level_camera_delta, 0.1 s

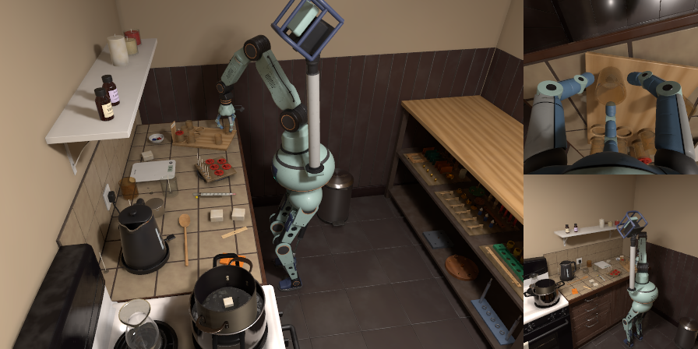R -214 1064 2003, 0 100 0, -56 0 -83, 56, tips 0 -36 147, 31 18 147, -31 18 147. Base. Camera 2034, -1 57 82, 100 2 0

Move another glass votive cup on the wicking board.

R500500500500500500501t500500500i500501500m500500500
